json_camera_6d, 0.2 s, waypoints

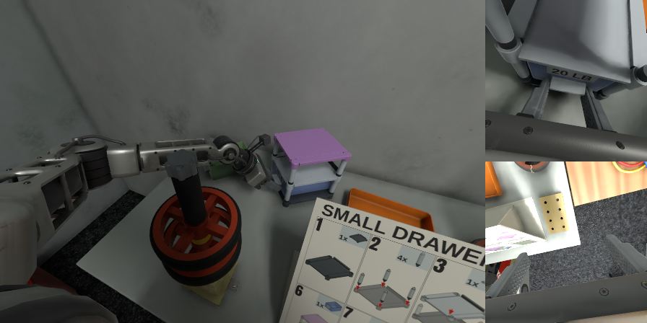R 563 161 68, 0 77 64, 91 26 -31, 110. L 100 63 615, 69 45 57, 22 62 -75, 45. Base. Head 24 40. Camera 486, 0 -77 -64
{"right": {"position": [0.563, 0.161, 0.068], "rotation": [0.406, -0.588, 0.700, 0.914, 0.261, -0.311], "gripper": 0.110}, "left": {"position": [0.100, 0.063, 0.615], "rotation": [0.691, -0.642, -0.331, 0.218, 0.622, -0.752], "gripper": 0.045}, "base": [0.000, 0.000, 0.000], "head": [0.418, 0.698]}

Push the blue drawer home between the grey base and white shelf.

{"right": {"position": [0.563, 0.161, 0.068], "rotation": [0.406, -0.588, 0.700, 0.914, 0.261, -0.311], "gripper": 0.110}, "left": {"position": [0.100, 0.072, 0.619], "rotation": [0.691, -0.636, -0.344, 0.210, 0.632, -0.746], "gripper": 0.035}, "base": [0.000, 0.000, -0.001], "head": [0.419, 0.698]}
